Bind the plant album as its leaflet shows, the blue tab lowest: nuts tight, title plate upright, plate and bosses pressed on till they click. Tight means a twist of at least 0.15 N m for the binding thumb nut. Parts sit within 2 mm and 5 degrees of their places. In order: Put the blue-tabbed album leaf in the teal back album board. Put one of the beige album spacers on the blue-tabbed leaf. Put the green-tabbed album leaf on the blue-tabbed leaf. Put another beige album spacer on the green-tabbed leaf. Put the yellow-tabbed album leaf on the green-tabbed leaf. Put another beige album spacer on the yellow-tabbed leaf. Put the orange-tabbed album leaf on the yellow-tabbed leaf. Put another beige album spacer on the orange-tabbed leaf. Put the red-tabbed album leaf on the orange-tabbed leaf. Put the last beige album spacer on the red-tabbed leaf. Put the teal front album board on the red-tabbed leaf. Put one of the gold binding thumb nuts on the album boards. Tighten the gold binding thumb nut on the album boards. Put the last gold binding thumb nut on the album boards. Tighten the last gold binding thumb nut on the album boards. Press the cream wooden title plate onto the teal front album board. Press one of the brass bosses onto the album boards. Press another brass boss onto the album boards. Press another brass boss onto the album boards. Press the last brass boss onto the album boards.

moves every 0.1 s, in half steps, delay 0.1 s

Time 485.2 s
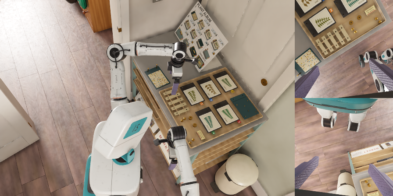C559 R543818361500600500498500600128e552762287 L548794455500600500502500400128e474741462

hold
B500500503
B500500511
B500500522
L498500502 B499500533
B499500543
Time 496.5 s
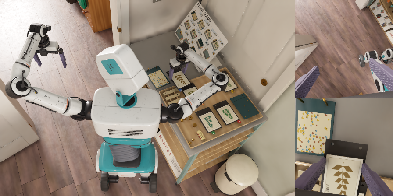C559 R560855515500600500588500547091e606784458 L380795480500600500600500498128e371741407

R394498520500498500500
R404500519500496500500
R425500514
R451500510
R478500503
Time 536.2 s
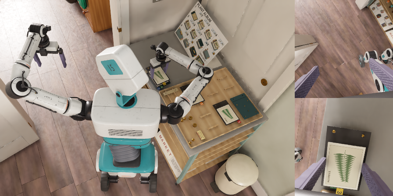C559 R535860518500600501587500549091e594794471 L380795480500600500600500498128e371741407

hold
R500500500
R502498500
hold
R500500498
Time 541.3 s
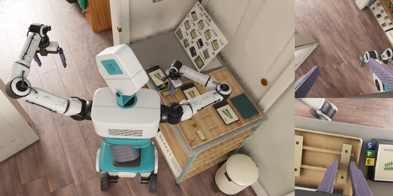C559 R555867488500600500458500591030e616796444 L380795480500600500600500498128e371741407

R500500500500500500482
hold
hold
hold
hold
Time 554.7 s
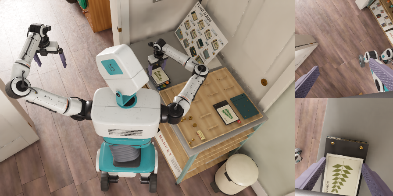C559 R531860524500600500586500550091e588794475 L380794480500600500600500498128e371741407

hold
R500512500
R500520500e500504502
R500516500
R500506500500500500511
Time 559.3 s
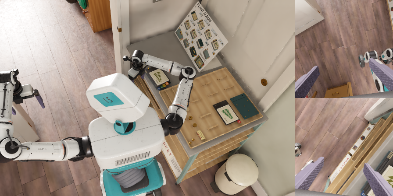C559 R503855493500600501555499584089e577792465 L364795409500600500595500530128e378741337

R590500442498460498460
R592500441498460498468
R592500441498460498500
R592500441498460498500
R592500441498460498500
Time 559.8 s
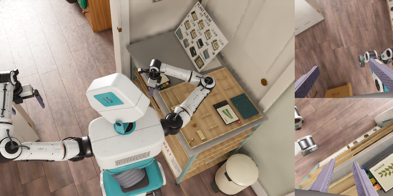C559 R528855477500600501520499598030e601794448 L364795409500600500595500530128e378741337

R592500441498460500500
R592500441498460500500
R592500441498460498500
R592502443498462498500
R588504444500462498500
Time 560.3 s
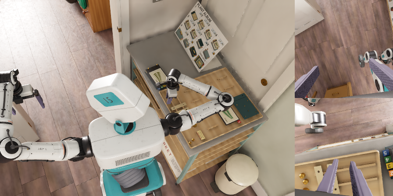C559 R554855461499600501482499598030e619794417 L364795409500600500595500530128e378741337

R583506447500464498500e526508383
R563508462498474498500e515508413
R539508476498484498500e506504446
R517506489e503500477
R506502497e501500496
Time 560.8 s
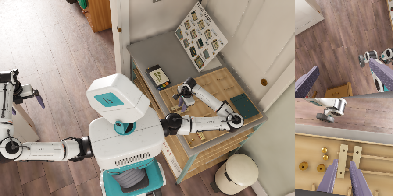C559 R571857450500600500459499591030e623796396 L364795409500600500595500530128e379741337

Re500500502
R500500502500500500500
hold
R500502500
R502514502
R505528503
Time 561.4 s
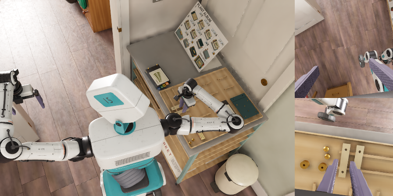C559 R571858450500600500458500591030e623795396 L364795409500600500595500530128e379741337

R503534504
R500532502500498500500
R500524500
R500518498
R500510500
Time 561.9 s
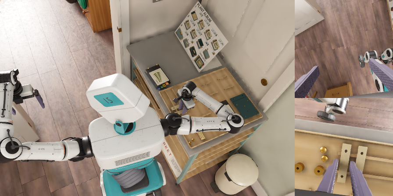C559 R571866451500600500458500591030e623794396 L364795409500600500595500530128e379741337

R500504500
R500502500
R500500500500500500482
R500500500
hold
hold
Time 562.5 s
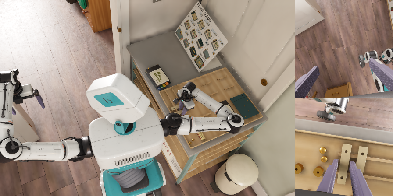C559 R571867451500600500458500591029e623794396 L364795409500600500595500530128e379741337

hold
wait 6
R498500502
hold
hold
hold
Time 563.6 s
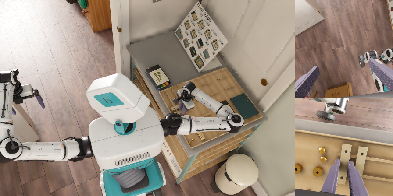C559 R571867451500600500458500591021e623794396 L364795409500600500595500530128e379741337

R500478500
R497458507
R483452535
R470456567
R461472589498498500500
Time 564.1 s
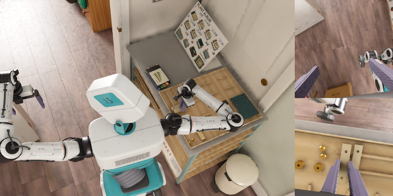C559 R569858456500600500458500591021e622795406 L364794409500600500595500530128e379741337

R456490596500496500500
R456498598
R456500598502498500500e458494595
R454500598502496500500e453490588 Le496494499
R457502600e446494581
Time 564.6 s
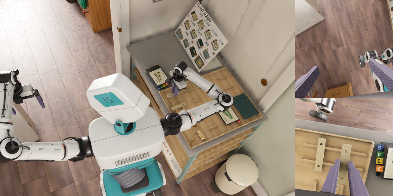C559 R557855482500600498455501589021e611794436 L364794409500600500595500530128e378740336

R457502600504498499500e441498576
R457500600e438498572
R457500600504498499500e430496569
R457502600502496500500e425494564
R457500602
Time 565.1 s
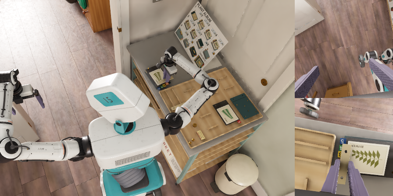C559 R544856509500600499453501588021e592793456 L364795409500600500595500530128e378741337

R459500599504498499500
R460502595504496499500
R463502591
R472502571504498499500
R483500547
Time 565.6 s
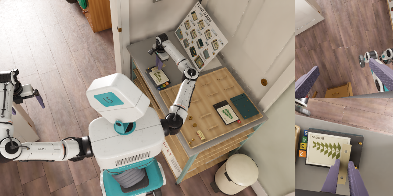C559 R533856534499600498451501587021e565792469 L364795409500600500595500530128e378741337

R496500525
hold
hold
hold
R500500500
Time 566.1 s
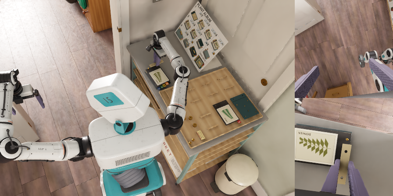C559 R531856539500600500450500587021e561792470 L364795409500600500595500530128e378741337

hold
R491500495
R478500487
R471502482
R475504484
R484506490
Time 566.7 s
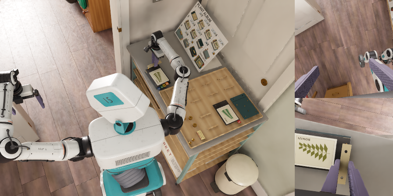C559 R526856536500600500451500587021e562793470 L364795409500600500595500530128e378741337

R493510497
R498516500
R500526500
R500524500
hold
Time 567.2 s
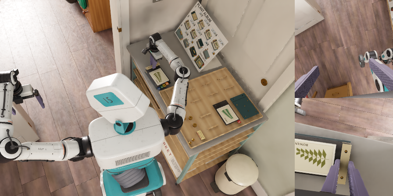C559 R525860535500600500451500587021e562795470 L364795409500600500595500530128e378741337

R500502500
hold
hold
R500508500
R500516500
R500514500
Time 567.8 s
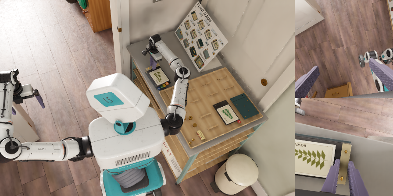C559 R525862535500600500451500587021e562796470 L364795409500600500595500530128e378741337

R500506500500500500510
R500502500500500500508
hold
hold
hold
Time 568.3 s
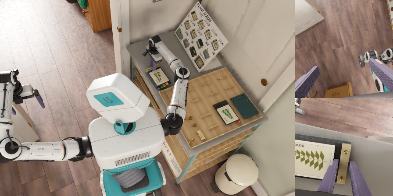C559 R525863535500600500451500587029e562796470 L364795409500600500595500530128e378741337

hold
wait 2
R500482500
R506462497500502500500
R531458481500512500500
R560468458500524500500
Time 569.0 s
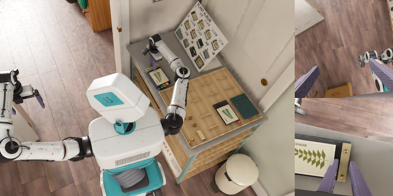C559 R526858534500600500452500588029e566793469 L364795409500600500595500530128e378741337

R579482447500532502500
R586494442500536500540
R586500440498536500540
R586500438498536500540
R588500438498536500540
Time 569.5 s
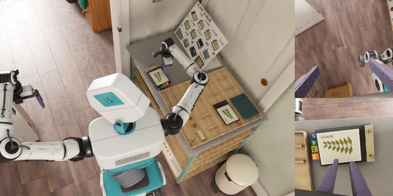C559 R548855520500600501481499598046e593794455 L364795409500600500595500530128e378741337

R588502440498536500540
R588502440498536500527
R586500440498536500500
R586500440498536500500
R588500440498536500500
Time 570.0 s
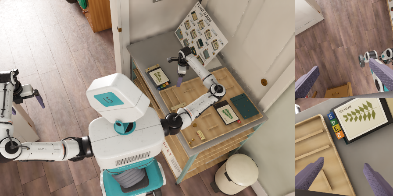C559 R572855503500600501516499599102e611794435 L364795409500600500595500530128e378741337

R588500440498534500500
R586500440498534500500
R586500440498536500500
R588500440498536500500
R588500440500534498500e519506424 Le500500500
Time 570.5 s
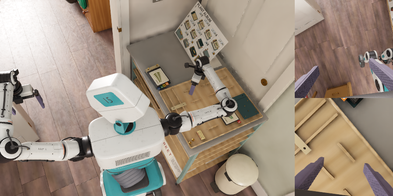C559 R597855486499600500548500588102e621794413 L364795409500600500595500530128e378741337

R586500440500534498500e513510427
R586502442498536500500
R588502440498536500500
R586500440500536500500
R586500442500536498500e499504441
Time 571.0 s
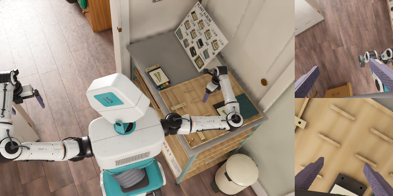C559 R621855470499600500575500566102e623796393 L364795409500600500595500530128e378741337

R585502445500534498500e497506454
R577504448498530500500e498502462
R558506459498524500500e496502472
R536506474500516498500
R519504489
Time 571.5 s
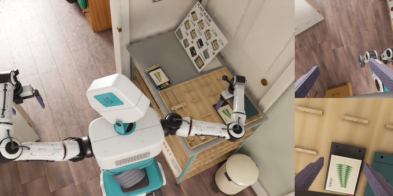C559 R640856457499600500590501543102e622797384 L364794409500600500595500530128e378741337

hold
hold
hold
hold
R498514500
R496530501
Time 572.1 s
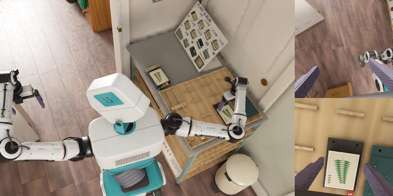C559 R642857456500600500591500542102e622797383 L364795409500600500595500530128e378741337

R496534501
R498532500
R500524500
R500516500
R500510500
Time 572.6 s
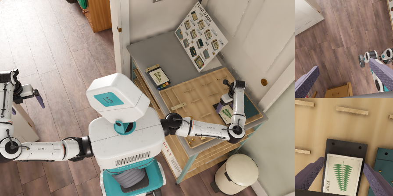C559 R641865456500600500591500542102e622797383 L364795409500600500595500530128e378741337

R500506500
hold
hold
R502500500500500500481
hold
R500500500
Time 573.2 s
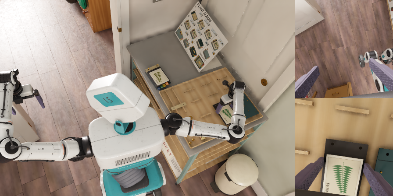C559 R641866456500600500591500542093e622797383 L364795409500600500595500530128e378741337

hold
hold
hold
R498480500
R490458503e501502504
R465448522e502500516
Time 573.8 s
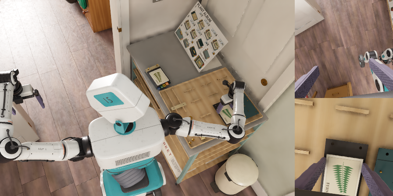C559 R641863456500600500591500542091e622797383 L364795409500600500595500530128e378741337

R433452541500498500500e505496534
R415472552498496500500e503496546
R407490555e504496550
R404498557e501496559
R404502557500498502500e498500563
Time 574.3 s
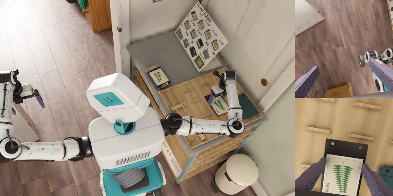C559 R621855468500600500590500543091e623796395 L364795409500600500595500530128e378741337

R404500559
R406500557500498500500
R406500557500496500500
R404498557
R404498557502498502500
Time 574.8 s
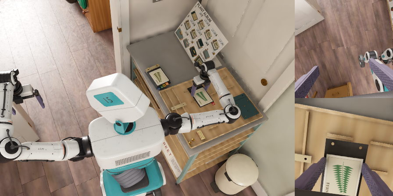C559 R594855484500600499589500545091e619795417 L364795409500600500595500530128e378741337

R406500557
R406500559500498500500
R406500559500496500500
R406500557
R406500557e443492576 Le500500502
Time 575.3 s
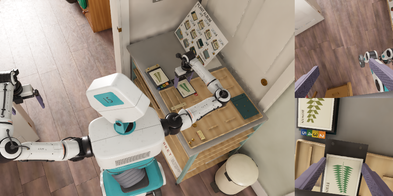C559 R568855500500600499588500547091e607794440 L364795409500600500595500530128e378741337

R406500557502498500500
R406498557
R407498555502498502500
R413498552502498502500
R433500541
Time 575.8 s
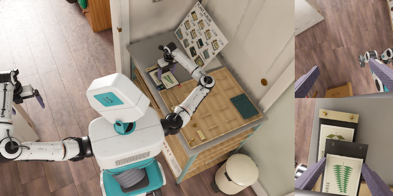C559 R542855515500600499587500549091e587793459 L364795409500600500595500530128e378741337

R458500527502498500500
R480500513
hold
hold
hold
